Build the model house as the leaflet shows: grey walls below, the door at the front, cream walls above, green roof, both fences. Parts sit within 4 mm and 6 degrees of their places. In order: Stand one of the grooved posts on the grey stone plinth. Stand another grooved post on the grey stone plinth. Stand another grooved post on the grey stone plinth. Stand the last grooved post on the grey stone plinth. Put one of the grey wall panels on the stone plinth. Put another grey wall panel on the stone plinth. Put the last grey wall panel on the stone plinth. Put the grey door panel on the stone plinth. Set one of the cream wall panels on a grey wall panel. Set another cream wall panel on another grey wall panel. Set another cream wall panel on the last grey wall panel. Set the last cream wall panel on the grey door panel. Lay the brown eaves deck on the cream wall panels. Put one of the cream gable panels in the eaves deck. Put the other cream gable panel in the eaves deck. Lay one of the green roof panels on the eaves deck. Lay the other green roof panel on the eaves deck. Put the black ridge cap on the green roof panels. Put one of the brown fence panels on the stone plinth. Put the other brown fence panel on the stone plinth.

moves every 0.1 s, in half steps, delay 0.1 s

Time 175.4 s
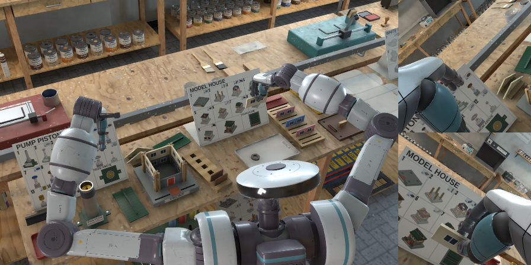C541 R580798655495599514454485588001t522547653i534569654m509569654e687760556 L416786572499600500515500401119t522514652i530370654m506370654e399796454

R424500417498498500500e480478505
R422500419
R422502419
R420502419496500498500e465476512
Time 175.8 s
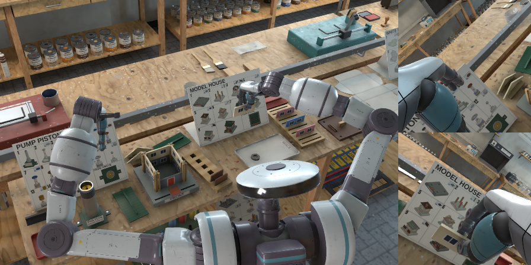C541 R563798637495599514454485587001t522547653i534569654m509569654e682756558 L415786572499600500515500401119t522514652i530370654m506370654e399796454

R420500419e457474515
R418500421e451472515
R418500423498498500500e447472516
R418500423e439476518
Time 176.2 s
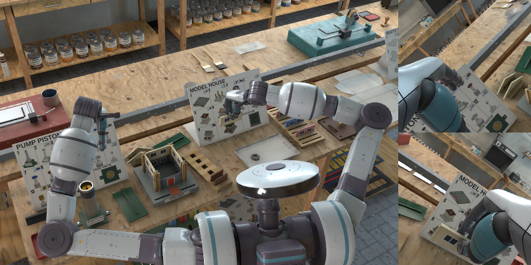C541 R546798620495599512454487588001t522547653i534569654m509569654e672750561 L415787572499600500515500401119t522514652i530370654m506370654e399796454

R417500426e433476519
R415502426498500498500e427472517
R413500428e421470516
R413502428e419474514
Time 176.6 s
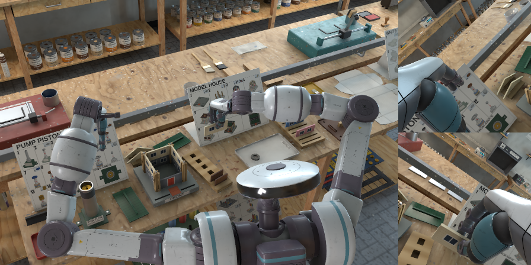C541 R526798602495599511453488588001t522547653i534569654m509569654e656744565 L416786572499600500515500401119t522514652i530370654m506370654e399796454

R413502430498498500500e415476512
R413502430i498493498m500495498e410480510
R413504430e406480507
R415510430e404482503
